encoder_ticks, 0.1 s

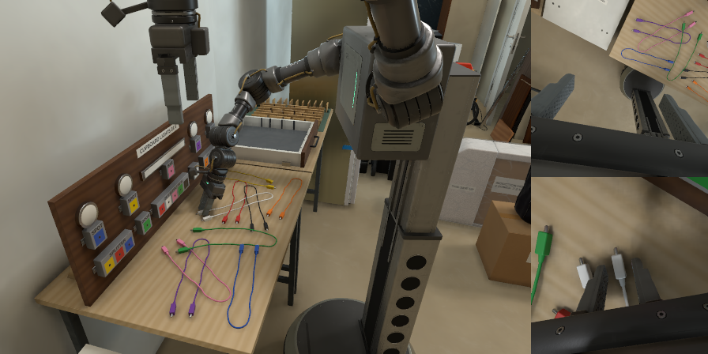R joints 68 20 -113 77 -32 -23 109, 591 -117 837, 37 22 -90, 50 -86 0, 32. L joints -26 147 36 91 -83 49 126, 481 399 1400, 0 0 -100, 0 -100 0, 110. Torso joints 887. Base. Camera 339 948 1572, 2 -87 -49, -100 -2 0
2825,2271,767,2922,1685,1781,3292,32,1753,3718,2458,3087,1104,2601,3478,110,887,0,0,2048

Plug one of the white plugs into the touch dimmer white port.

2825,2271,767,2921,1685,1782,3292,0,1753,3718,2457,3087,1104,2602,3478,110,887,0,0,2048
